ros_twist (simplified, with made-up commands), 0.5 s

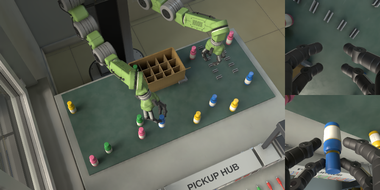R 730 -12 167, 45 24 -86, -49 87 -1, 31, tips 19 -23 146, 18 23 147, -18 18 147, -18 -17 147. L 534 385 158, 0 0 -100, 86 51 -1, 30, tips 18 23 146, 18 -23 146, -18 -23 147, -18 22 147. Base. Camera 1333 -285 1647, -45 15 -88, 39 92 -4

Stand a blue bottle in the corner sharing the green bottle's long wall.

right_twist: {linear: {x: -0.083, y: 0.066, z: 0.128}, angular: {x: 0.02, y: -0.02, z: 0.68}}
right_gripper: {position: 0.031}
right_thumb: {thumb_x: 0.000, thumb_y: 0.000, thumb_z: 0.000}
right_index: {index_x: 0.000, index_y: 0.000, index_z: 0.000}
right_middle: {middle_x: 0.000, middle_y: 0.000, middle_z: 0.000}
right_ring: {ring_x: 0.000, ring_y: 0.000, ring_z: 0.000}
left_twist: {linear: {x: 0.000, y: 0.000, z: 0.000}, angular: {x: 0.00, y: 0.00, z: 0.00}}
left_gripper: {position: 0.030}
left_thumb: {thumb_x: 0.000, thumb_y: 0.000, thumb_z: 0.000}
left_index: {index_x: 0.000, index_y: 0.000, index_z: 0.000}
left_middle: {middle_x: 0.000, middle_y: 0.000, middle_z: 0.000}
left_ring: {ring_x: 0.000, ring_y: 0.000, ring_z: 0.000}
cmd_vel: {linear: {x: 0.000, y: 0.000}, angular: {z: 0.000}}
